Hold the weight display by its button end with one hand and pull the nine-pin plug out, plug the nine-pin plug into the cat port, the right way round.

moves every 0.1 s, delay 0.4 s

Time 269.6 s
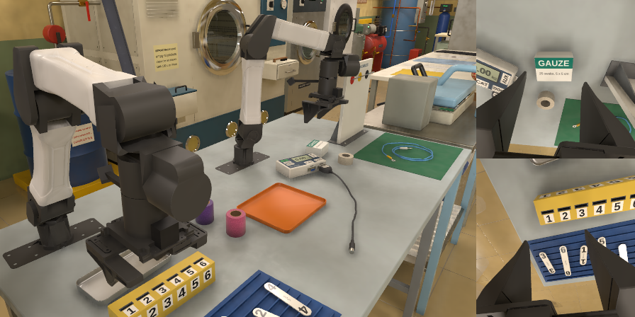C523 R461591358501600500570500572075 L563591551500600501569499572075

hold
R503500506500499499500 L500500497
R508499516500496497500 L500501492500501500475
R516497529500493495500 L501502486500503500500
R523496542500490493500 L501503480500504500500
R527496550500488491500 L501504476501504501500
R527496554500487491500 L500505474501504501500
R527496555500487491500 L501505474501505500500
R527496555500487490500 L501505474501505500500
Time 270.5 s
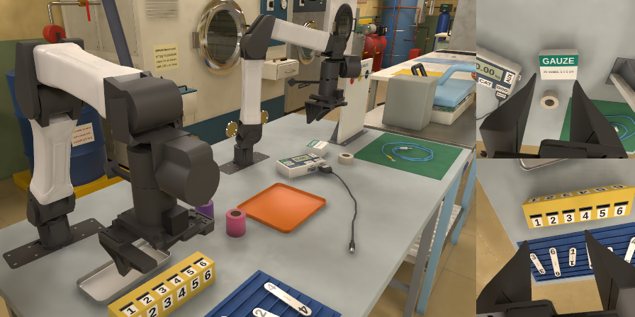C523 R465590366505600500565497576075 L563591547500600501571499570050

R528495555500487490500 L501504474501505500500
R527495555500487491500 L501504474500505500500
R528495555500487491500 L501504474500505501500
R528496555500487491500 L501505474501504501500
R527498556500487490500 L501505474501504500500
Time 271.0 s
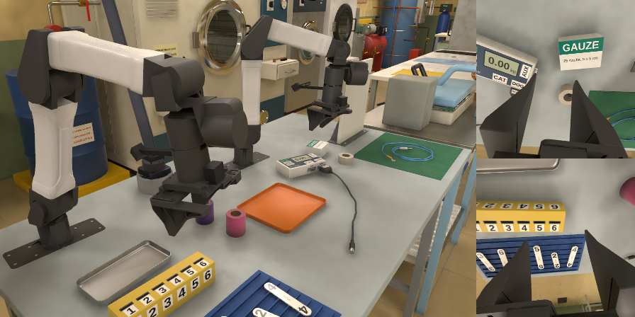C523 R478588392520598503546488588075 L563594535499600502576499564050

R526499557500486490500 L501505474501504500500
R525501557500486490500 L501505474501505501500
R524503558500486490500 L501504474501505501500
R523505557500486490500 L501504474501505500500
R523506558500485490500 L501505474501504500500
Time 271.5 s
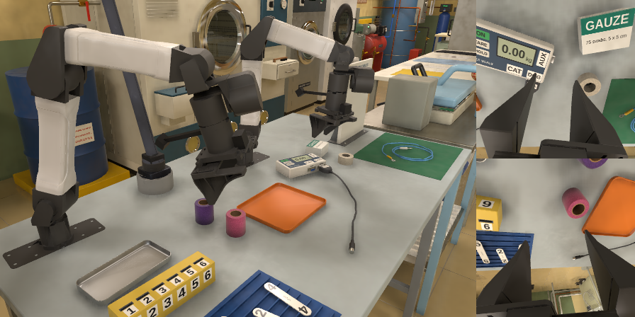C523 R492587420535593509521483596075 L564596521499600503582499558050

R523508558500485490500 L502507475500504500500
R523507557500486490500 L502508476500504500500
R523507557500486490500 L501512479501504500500
R523507556500485490500 L501516486501503500500
R523507557500485490500 L500517492
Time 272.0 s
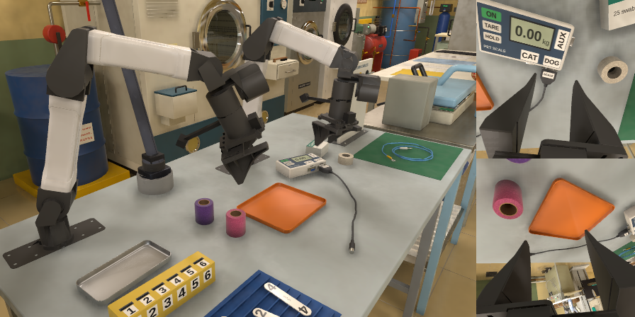C523 R502589445546587518498481598075 L564598510498600504586500552050

R523506557500485490500 L500514496
R524507557500486490500 L500509499
R525510555500487490500
R527516548500489492500
R530523539500492495500
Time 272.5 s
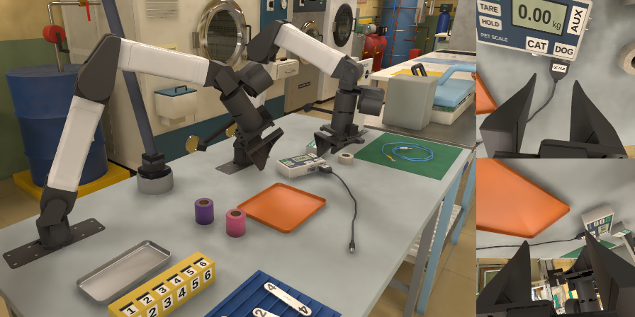C523 R513592472554579530472484594075 L565604503498600504588500547050

R527524528500496497500
R521521518
R514514509
hold
R502503501
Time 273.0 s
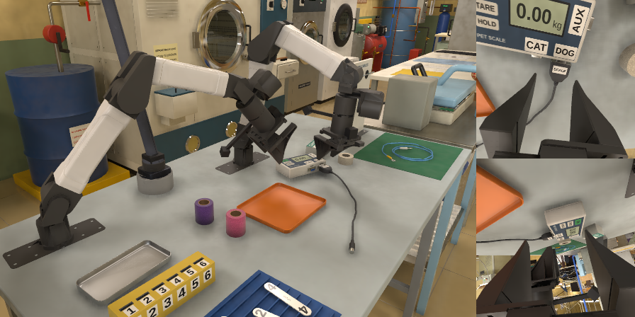C523 R526599494558571540454488588075 L565606502498600504588500547050

hold
hold
R503502503501500500500 L500501501
R507502508504501499500 L500503501
R510503512505501498500 L501504501500500499500
R511503513 L502505502
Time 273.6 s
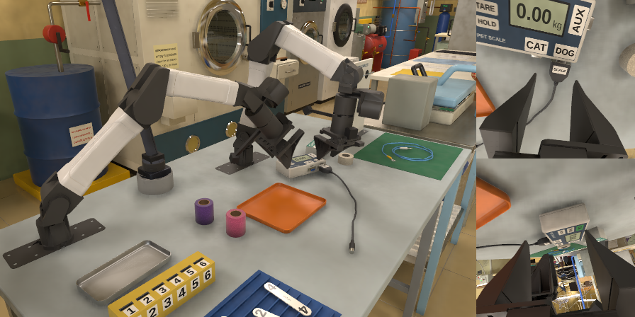C523 R531603498558571541453488588075 L565606502498600504588500547050

R510505512 L501505502500500498500
R507506510 L501505502
R503505507 L501504502499500498500
R500503506 L501504502
R498502506 L501504502
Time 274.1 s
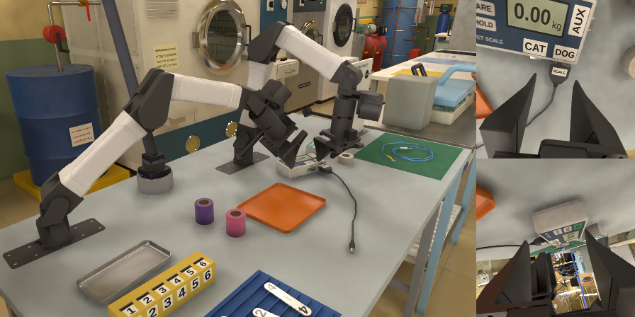C523 R535605503560567543454485587075 L565608503499600504588499548050

R497501505 L501504502500500499500
R498501504 L501503501
L500502500500500499500
hold
hold
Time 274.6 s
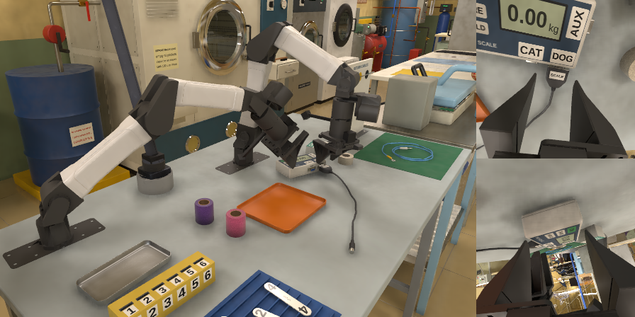C523 R535606505560567543454485587075 L565610504501600504588497548050

hold
R496501503502499502500
R495501504
R495501504502499502500
hold
R495501504
hold
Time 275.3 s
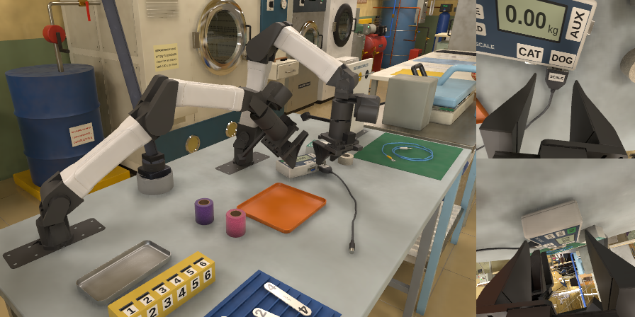C523 R535606506560567543454485588075 L565610504502600503588497548050

R496500503
R497496499
R498491496501499501500
R499494494501500500500 L501500501
R500500495
R500504498
R501504502 L501499500
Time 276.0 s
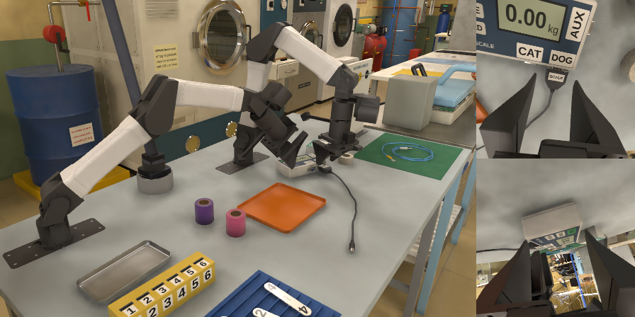C523 R535605505559568544454484587075 L565610504502600503588497548050

R501502506
R499501508
R498500508
R497500507
hold
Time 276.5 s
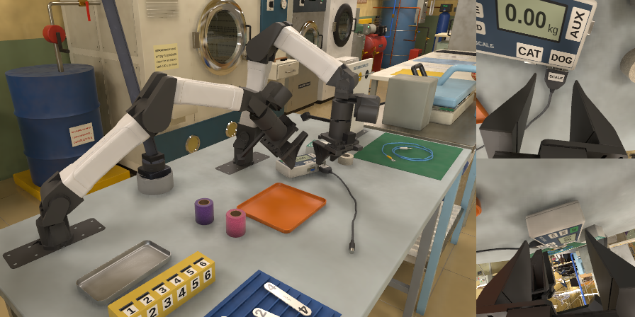C523 R535606504560567544454484587075 L565610504502600503588497548050

R497500504
hold
hold
R500501498
R502501495501501502500
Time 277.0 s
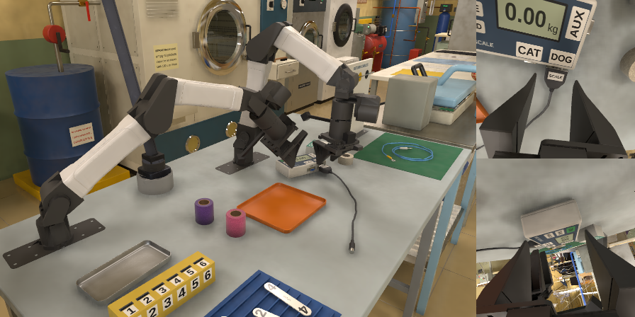C523 R535605506560567543454485588075 L565610504502600503588497548050

R500503496
R499503499
R498504502
R498501504500500500500
R497500505
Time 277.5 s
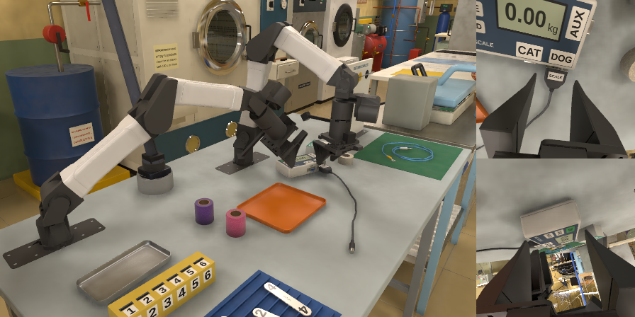C523 R536605505560567543455484588075 L565610504502600503588497548050

R497501505
hold
hold
R497500504499499500500 L501502501
R497500504498499499500 L501505501501501500500
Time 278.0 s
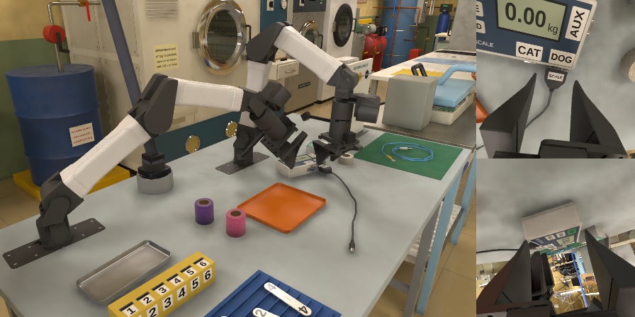C523 R535606506560567542455485588075 L565610504502600503588497548050

R498500504 L500508501
L500510501
R499500503500499501500 L500510501500501500500
L500509501
hold
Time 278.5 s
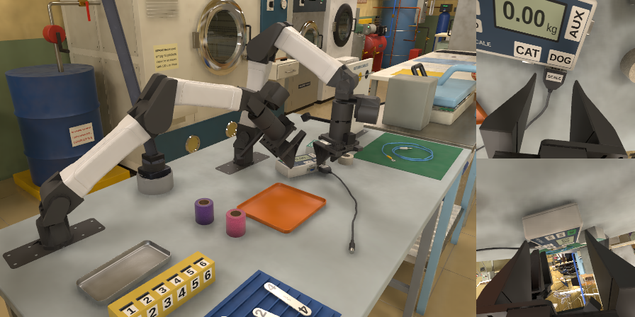C523 R534606506562568540455488589075 L566612504502600504588497547050

R499500503501499500500
L500501500
hold
R498500502
L500502500501501501500
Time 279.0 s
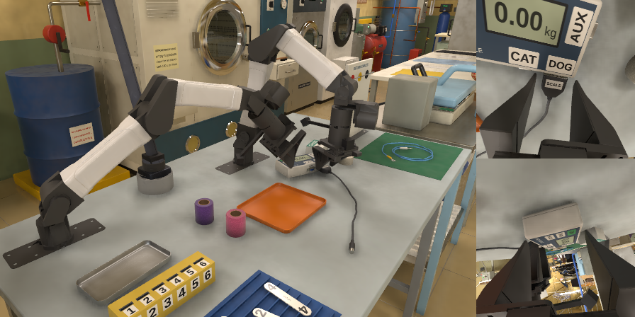C523 R535606506561568540455488589075 L566615504502600504588497547050

L499504500501502501500
hold
hold
hold
L500501501500501500470
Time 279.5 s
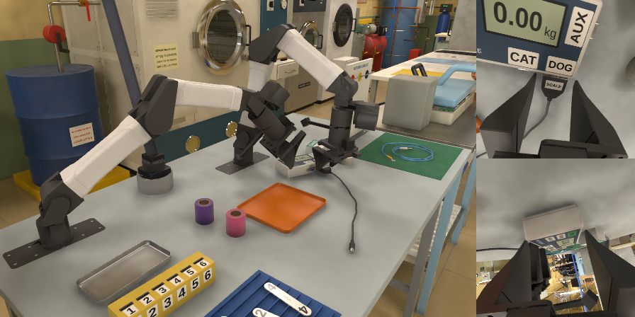C523 R534606506561568540455488589075 L565615504501600504589497546050

hold
L500500500
hold
L501500500
hold
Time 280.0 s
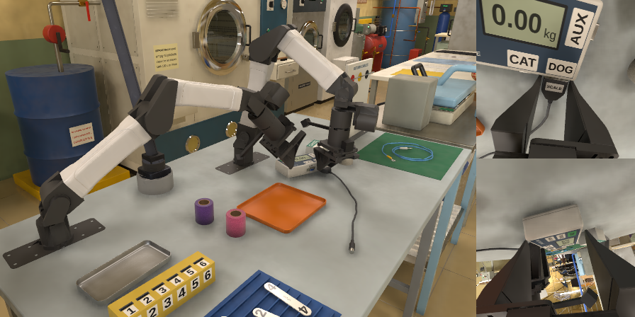C523 R534607506561568540455488589075 L565616504501600504589497545030

R499499501
R500499500501498500500 L502500498500499500500
R500499497 L503500496
R501499496501497500500 L504500495500498499500
R501499494501497500500 L505500494500497499500
R502499494500497500500 L505500493500497499500
R502499495500498500500
L503500496
hold
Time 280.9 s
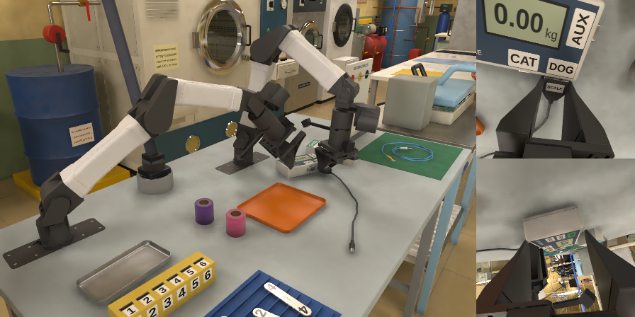C523 R535606505560568542453488587075 L565616503500600505589498546030

R500500500500499500500
hold
R500499500
R500499500500501500500
R500500502500503500500
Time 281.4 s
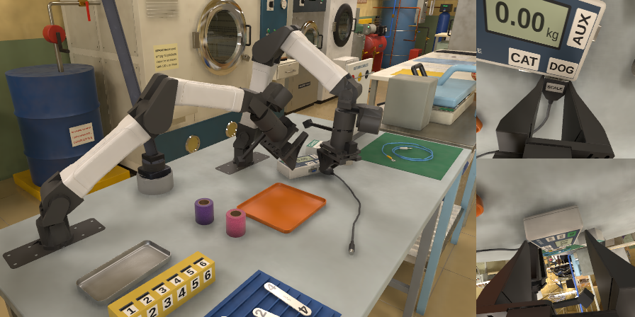C523 R535606503559568544451487586075 L566616502500600505588498547030

R500500503500505500500
R499500503500506500500
R499501504
R499501503499502500500
R500501503498501499500
R500501503496501498500
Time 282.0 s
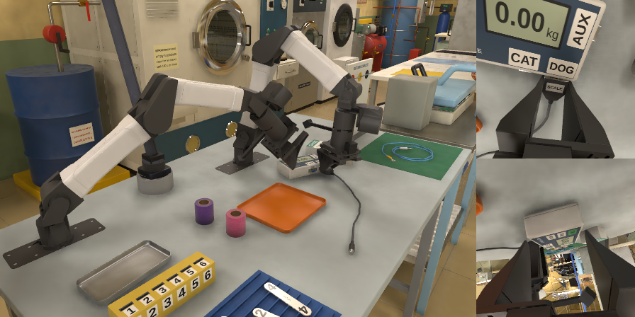C523 R535606504561568540455488589075 L566616502500600505588498547030

R500502503496500498500
R500503503497499499500
R499504503498499500500
R499504503
R498504503
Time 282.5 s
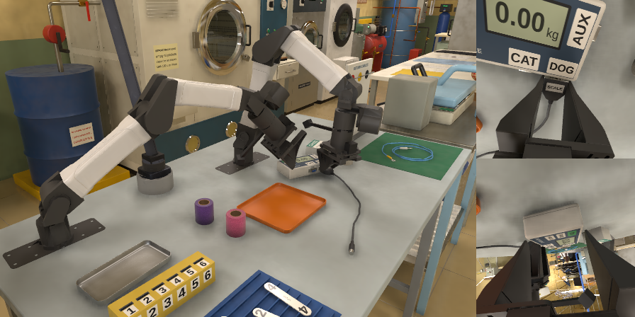C523 R536607505564568535458493590075 L566616502500600505588498547030

hold
R498504502500499501500
hold
hold
R498502502500499501490 L502499500
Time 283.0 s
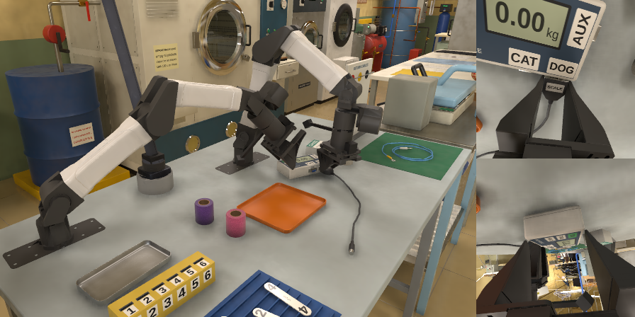C523 R536607505565568533458496591075 L566616502500600505588498547030

L501499500500499500500
R496503501500499502500
R493507500499499504500
R486517495496499508500
R478527489493499513500
R468538483490499519500
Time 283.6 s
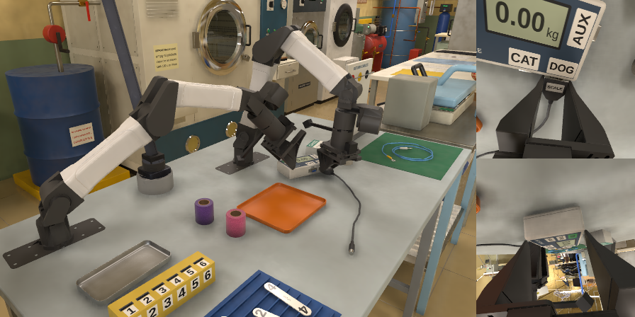C523 R536607505565569533458496591074 L566616502499600505588498547030

R459548477486498524500 L503500498499500499500
R453553473484498527500 L510501490495500496500
R447558470483498530500 L518502480490500492500
R444557473484497530500 L528501470486500488500
R443554478486495530500 L537500461481500485500
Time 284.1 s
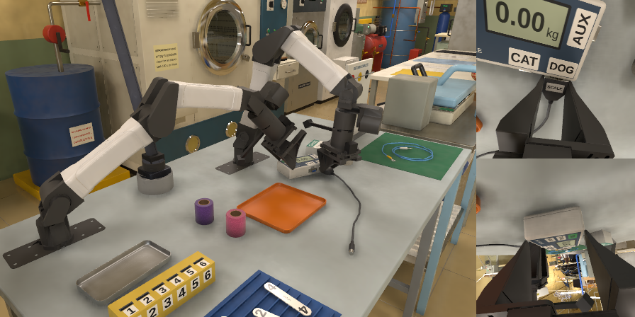C523 R535609504562571532458496591074 L566616502499600505588498547030

R443553479486493530500 L545499452477502482500
R442553480 L550498446475503479500
R443553478486492529500 L544498454479502482500
R444553475485493528500 L535498467487502487500
R445553472483494528500 L506499495501500499500
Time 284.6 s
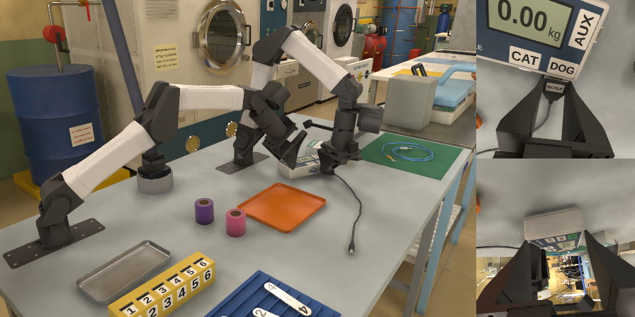C523 R535611505561573531460495591074 L567616500500600501588499548030

R446553470482495528500 L490500509508500505500
R446553469 L483500515511499508500
R446553470483495527500 L482500517512499509500
R446553470 L488500512508499506500
L495500506
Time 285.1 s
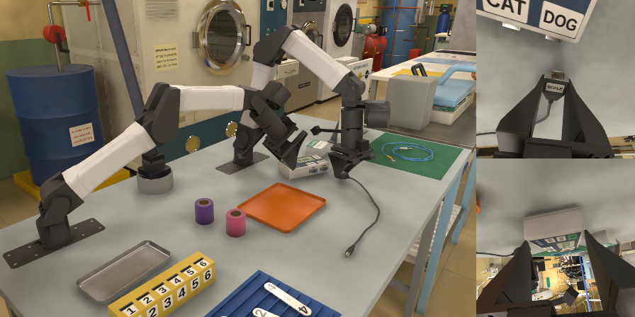C523 R535611504561573531460495592074 L574616492509599493588495547030

hold
hold
L493501497500502500500
L486502494500504499500
L482502491499505498500
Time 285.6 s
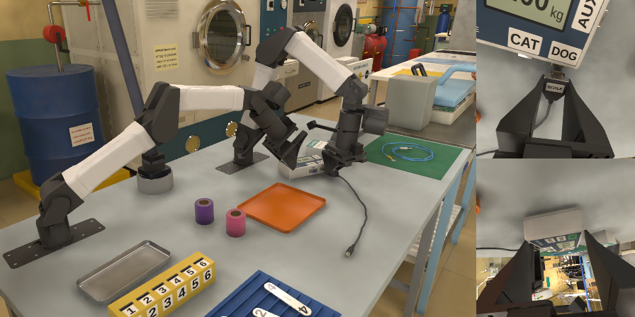C523 R535611504561573531460495592074 L569616498500600505588497548030

L480501491499505498500
L483501494500504498500
L488500497500502499500
L493500499
hold
hold
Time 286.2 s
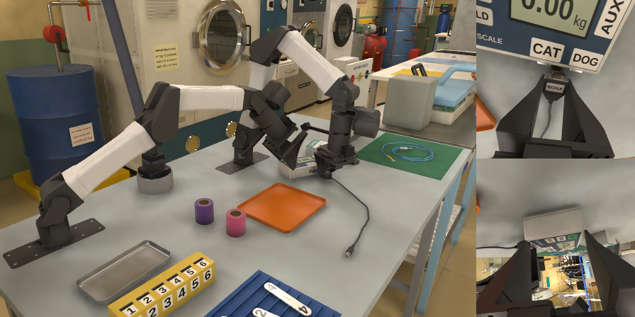C523 R535611504561573531460495591074 L562616495502600504591497542030

hold
L499499501498500500500
L498498503497500500500
L497499503
L498500503
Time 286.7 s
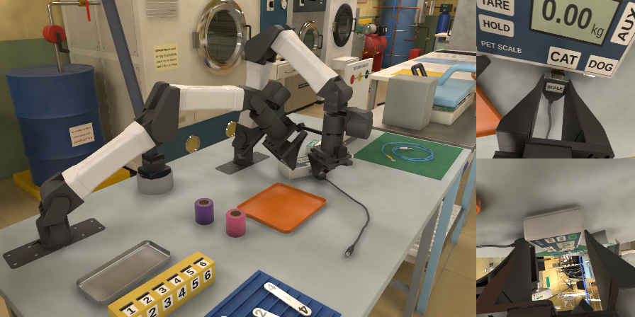C523 R535611504561573531460495591074 L559616494503600504591496541030

L497500504500501501500
L496499505501500502500
L496499504502500502500
hold
hold
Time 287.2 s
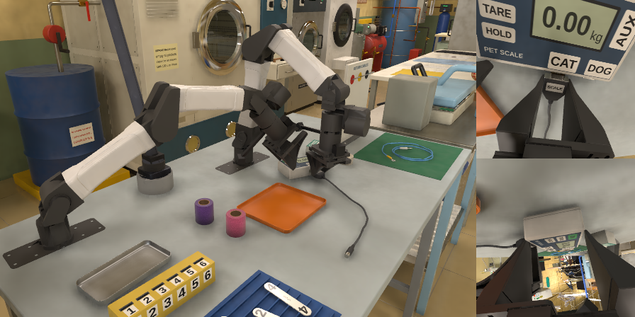C523 R535611504561573531460495591074 L558616495503600501591497541030

R449553464480498527500 L488497516507500505500
R451553459478499526500 L480495529512500509500
R452552455477500525500 L473492536516500512500
R453552453476502525500 L467489543520500515500
R454552449474504525500 L460484549524501517500
R455552445473505524500 L454480557528501520500
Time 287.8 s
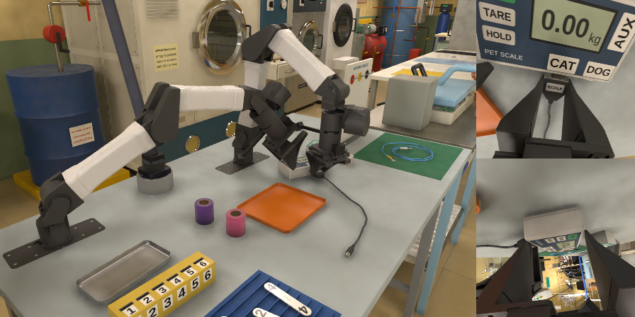C523 R535611504561573530460495592074 L558616496502600502591497540030

R457551441472506523500 L448475564532502523500
R458551437471508523500 L444470568535502525500
R460551435470509523500 L445469565534503525500
R459551437 L448470562532503524500
R457551442472508523500 L455476552527502521500
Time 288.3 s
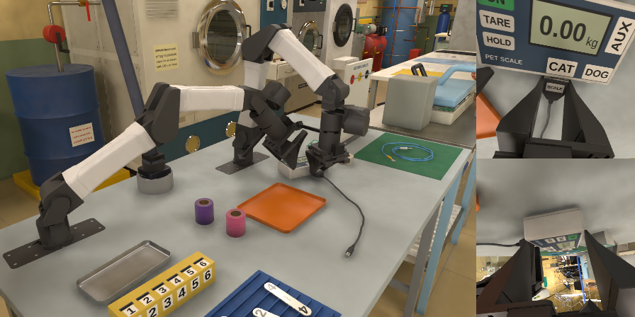C523 R536611503561573530459497591074 L556616500500600506591497541030

R455551447475506524500 L463482542521501517500
R453552452477504525500 L471487531516501513500
R452551458479502526500 L480492520510501509500
R455546468483501523500 L489495509504501505500
R460539477487499520500 L498498498498501501500
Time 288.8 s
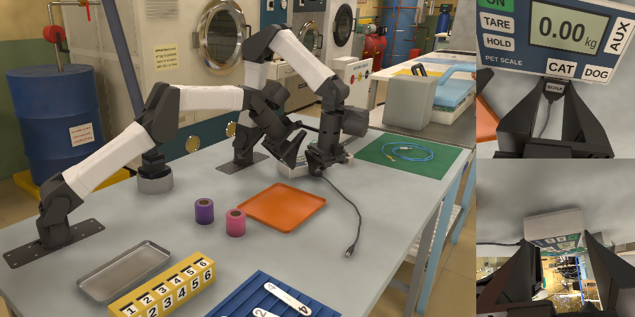C523 R536611503561573530459497591074 L556616500500600507591497541030

R465532486491498517500 L508500486493501497500
R470527492494497514500 L515502478490501494500
R481517493497498508500 L510501486493500497500
R490508494498499503500 L503500494497500499500
R490508495498499504500 L502500496498500499500
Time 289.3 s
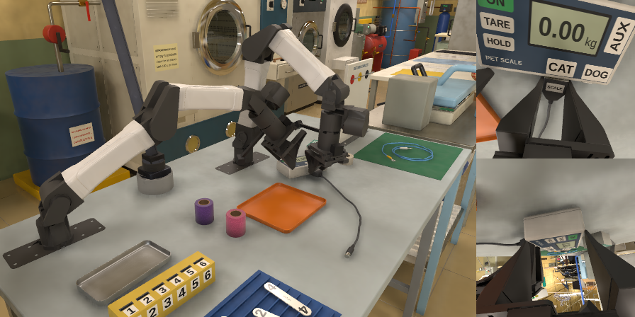C523 R535609505562572533457496590074 L557616498501600504591497541030

R490509495
hold
hold
R494504499499499503510 L503501497498500499500
R497500501500499501500 L503501498499500499500
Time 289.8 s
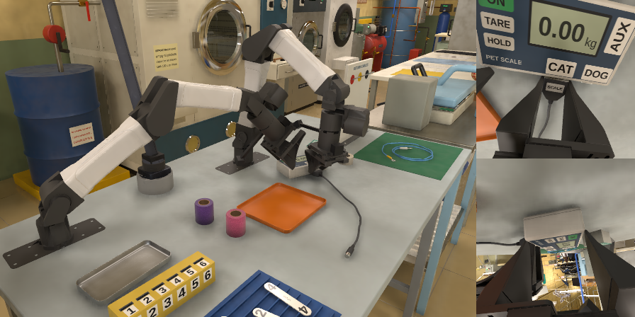C523 R536608505564569534458496590074 L557616498500600504591498541030

R498499501501499501500 L504502496
R498498501 L504502496498499499500
R497496501 L504501496
R498493501501499501500
R498491502502499501500
R499490503
R499494502
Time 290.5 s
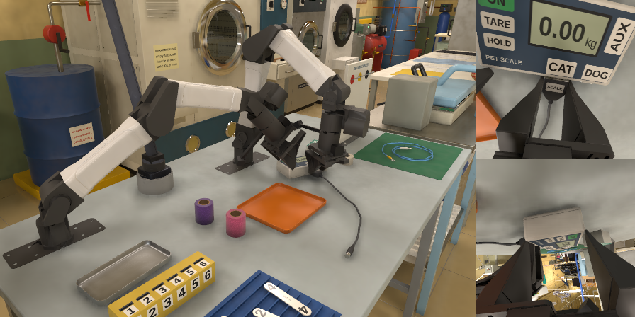C523 R536607505564568534457495590075 L557616498500600504591498541030

hold
hold
hold
R498496499 L502499498499500499520
R497490496 L501498501500500499500
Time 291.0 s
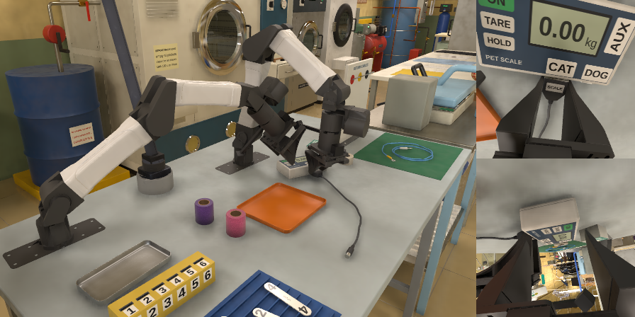C523 R536603505564568535457494590075 L557616498500600504591498541030

R495483493 L500496501
R494477491500500500500 L500494500500500500500
R490473488 L501487500
R487473486499500500500 L502478500
R485475486 L504470502
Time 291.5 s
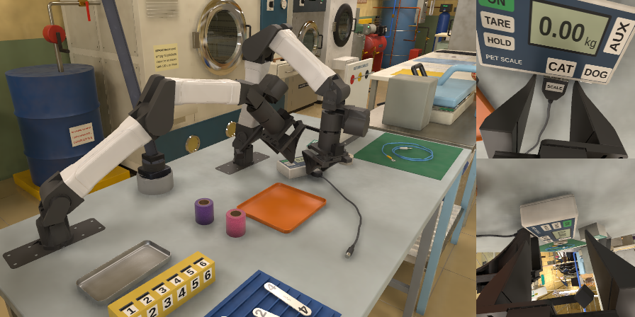C523 R535601504564569535457494590075 L557616498501600505591498541050

R486479488 L506465503
R489484490 L508465504
R493489492 L510468505
R496494496 L510475505
L508482505
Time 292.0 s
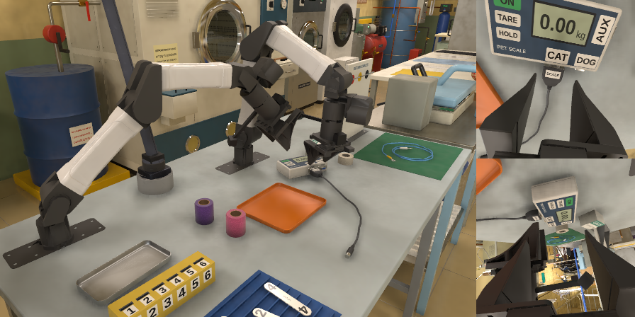C523 R529588498564569535457494590075 L559605499500600505591498542050

L504490503
hold
hold
hold
hold
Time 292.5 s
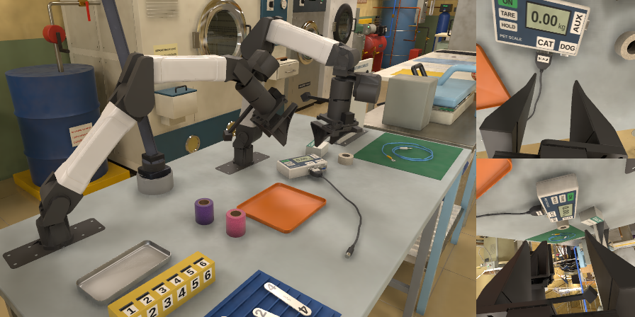C523 R528586497564569535457494590075 L562594501500600505591498542050

hold
hold
hold
hold
hold
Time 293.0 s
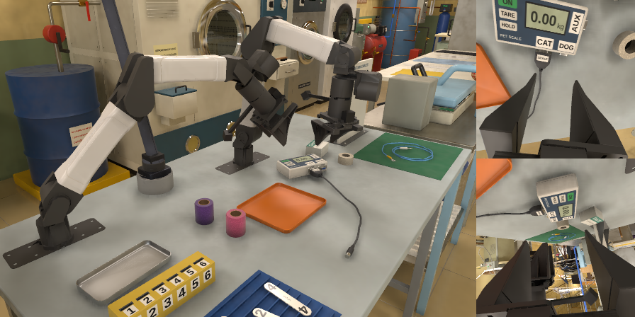C523 R528586497564569535457494590075 L563594501501600505591498542050

hold
hold
hold
hold
hold
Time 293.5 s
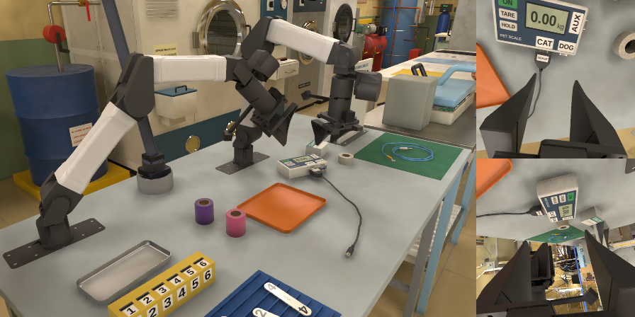C523 R528586497564569535457494590075 L563594501501600505591498542050

done
